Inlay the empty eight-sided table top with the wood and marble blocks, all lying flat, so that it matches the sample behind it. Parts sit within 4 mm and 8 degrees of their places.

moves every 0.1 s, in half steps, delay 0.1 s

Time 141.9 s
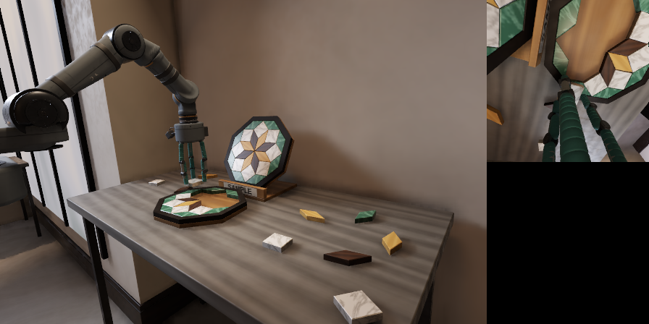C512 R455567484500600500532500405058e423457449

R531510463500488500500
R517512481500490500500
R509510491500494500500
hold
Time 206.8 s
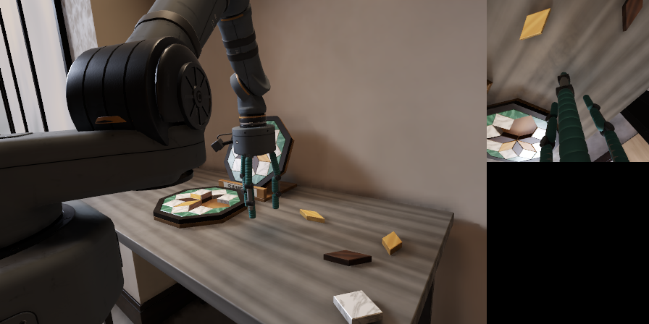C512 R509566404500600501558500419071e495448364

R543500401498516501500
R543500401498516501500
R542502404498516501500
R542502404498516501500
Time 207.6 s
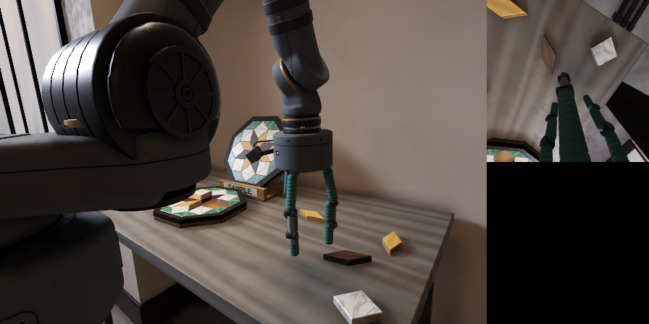C512 R527567361500600500537500407071e508442336

R541506409498516501500
R536508418498516501500
R528512433497516499500
R522514449499516498500
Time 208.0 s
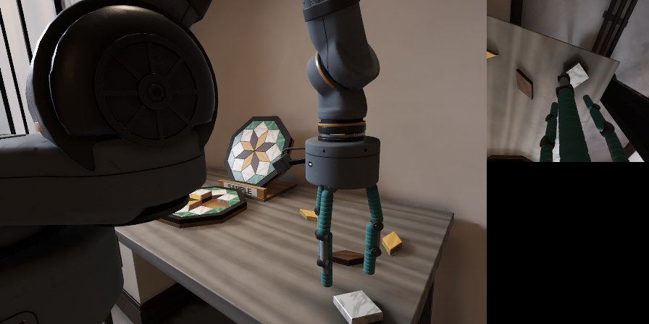C512 R536568342499600500526501403071e514443324

R513514472499510498500
R507512488500506500500
R503506496
hold
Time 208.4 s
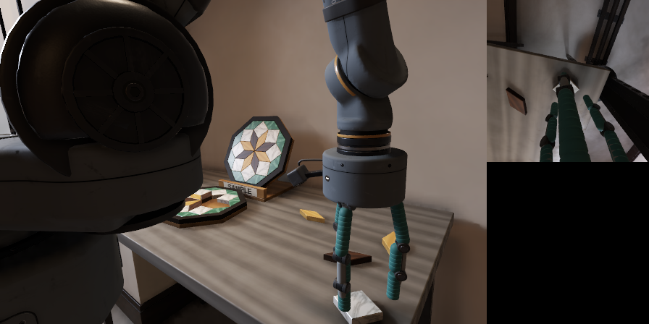C512 R538571337500600501519501402071e516444322

hold
hold
hold
R499514503497500499500
R497528504
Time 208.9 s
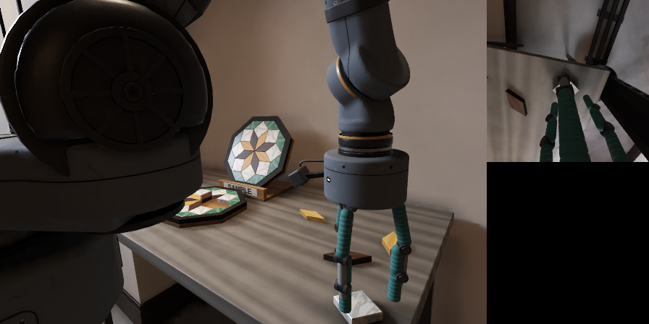C512 R538571337500600500519500402071e517445323

R499528503
R500522500
R499512498
hold
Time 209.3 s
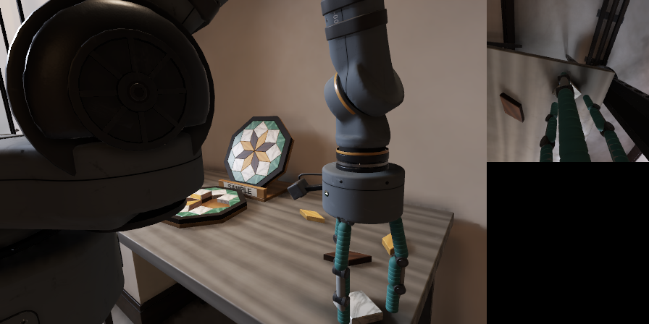C512 R538577337500600499519499402071e520448326

hold
hold
R500500500500500500484
R501502502
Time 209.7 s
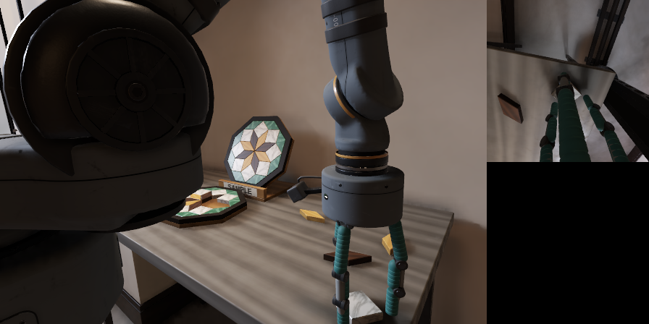C512 R538577337500600499519499402071e520448326

hold
hold
hold
hold
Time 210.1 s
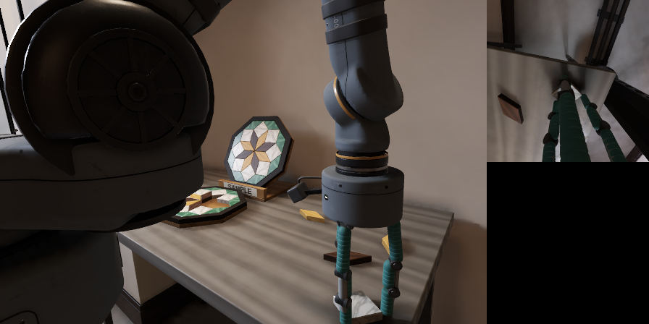C512 R538577337500600499519499402058e520448326

hold
R496486506500500500507
R490470516
R476464538
R465468561500502500500
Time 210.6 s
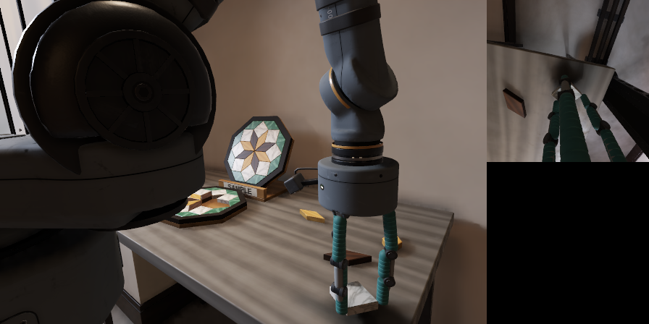C512 R535572341500600500519499402058e515445327

R456476579e457488541
R451484588
R449486591501500502506
R448488594
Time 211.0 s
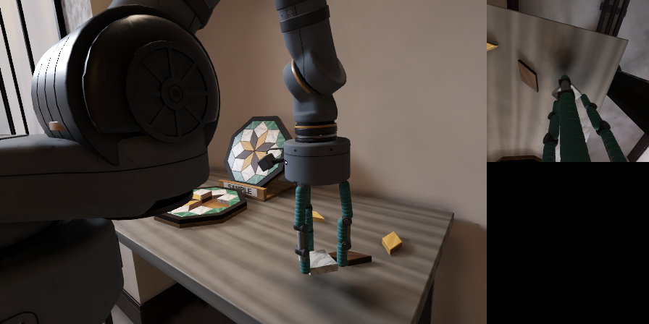C512 R525568360500600499518499402058e506443338

R448492594503502501500
R448494594
R449494591
R449496591
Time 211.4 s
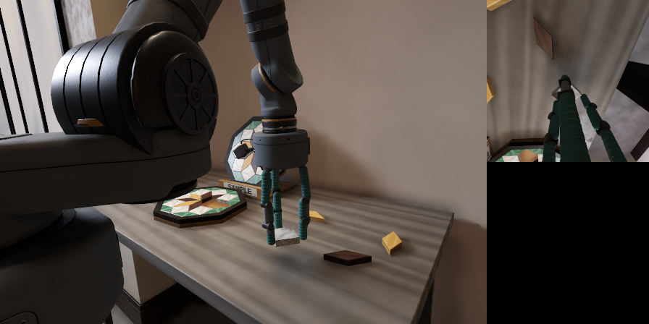C512 R514566380500600499517499401058e499443351

R449496591500502500500
R449496591
R450498593
R448500594503500501500
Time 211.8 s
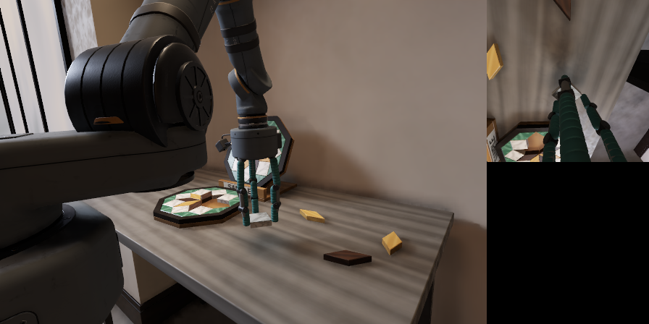C512 R503566400500600499516499401058e491447365

R449500591
R449500591502502499500
R450500593
R449502591
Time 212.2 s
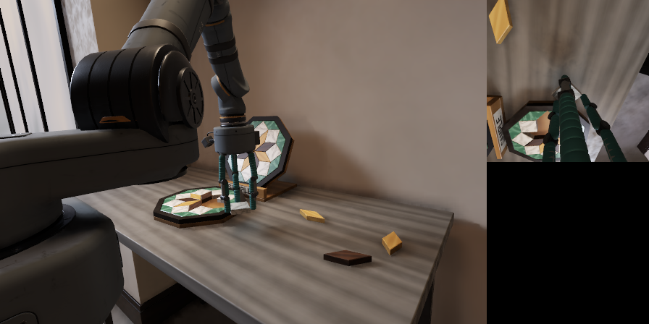C512 R491566421500600499515499401058e483452379

R453504587
R458504578504502500500
R464506564
R472508549
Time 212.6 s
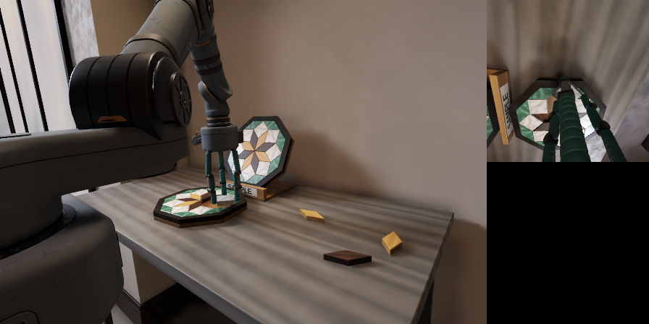C512 R482567438500600500514499401058e476459390

R483508530
R494508514
hold
R500500500
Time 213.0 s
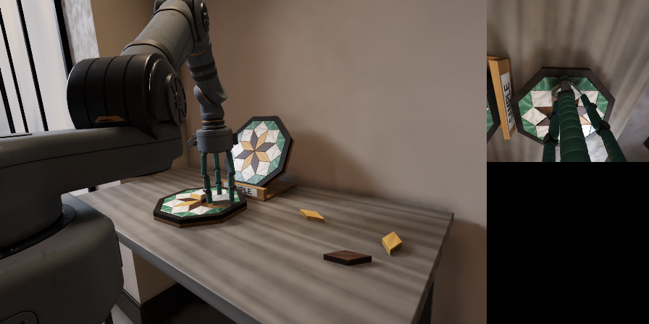C512 R480569442500600500514500401058e474462393

hold
hold
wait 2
R499504503
R498510505
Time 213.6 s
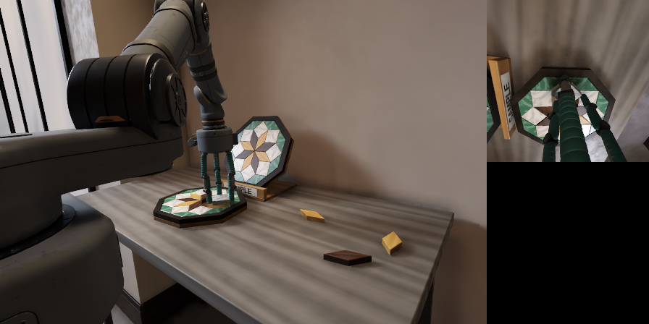C512 R480569442500600500514500401058e474462393

R498512505
R498510501
R501508497
R501508497
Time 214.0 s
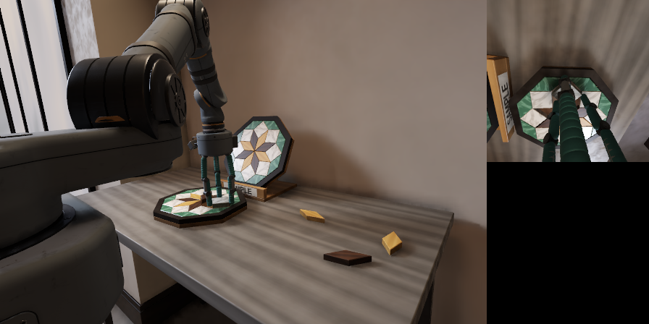C512 R479572442500600500514500401058e474463394

R502508499
R502506499
hold
hold
